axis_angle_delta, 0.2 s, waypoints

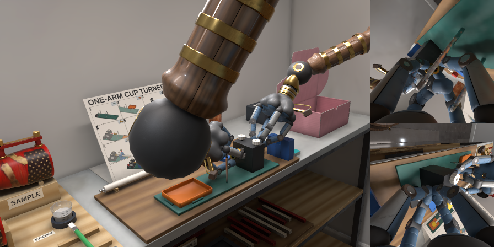R 507 -134 94, 4 70 -71, 73 46 50, 4, tips 0 -12 179, 11 0 179, 0 12 179, -11 0 180. L 513 -24 87, -2 -85 -53, 1 53 -85, 0, tips 0 30 179, 20 -2 180, 0 26 114, -16 2 178. Base. Camera -144 686 515, 74 -59 -32, -63 -77 -5

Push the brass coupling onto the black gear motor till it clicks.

right position: 0.0 0.1 0.0; rotation: 0.95 0.29 0.13 0.1; gripper: 0.0; thumb: 0.0 0.4 -0.2; index: -0.6 0.1 -0.3; middle: 0.1 -0.4 -0.3; ring: 0.6 0.0 -0.4
left position: -0.1 -0.3 0.0; rotation: -0.07 1.00 0.00 1.9; thumb: 0.0 0.0 0.0; index: -0.3 -0.3 -0.1; middle: 0.0 0.0 0.0; ring: 0.3 -0.3 -0.1
base: 0.0 0.0 0.0
